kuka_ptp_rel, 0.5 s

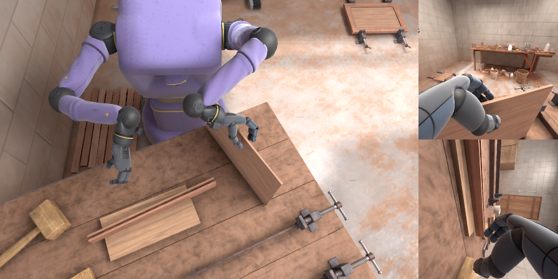R joints 109 26 -76 98 32 -99 16, 694 -184 135, 31 -70 -65, 91 41 -1, 45, tips 17 10 105, 26 70 106, 7 70 106. L joints 153 14 -124 82 -87 115 0, 639 251 245, 56 36 -75, 52 -85 -1, 29, tips 17 -18 105, 26 -63 106, 7 -63 106. Torso joints 123. Camera 1033 121 1079, -43 2 -90, 3 100 1

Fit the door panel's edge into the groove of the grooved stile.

R: GRIP(45.0)
L: PTP_REL {A1 0.63, A2 0.38, A3 0.90, A4 2.66, A5 1.21, A6 0.53, A7 2.76}
L: GRIP(19.0)
L: SET_thumb({thumb_x 0.2, thumb_y -5.9, thumb_z -0.2})
L: SET_index({index_x 0.0, index_y 6.7, index_z -0.5})
L: SET_middle({middle_x 0.0, middle_y 7.1, middle_z 0.5})
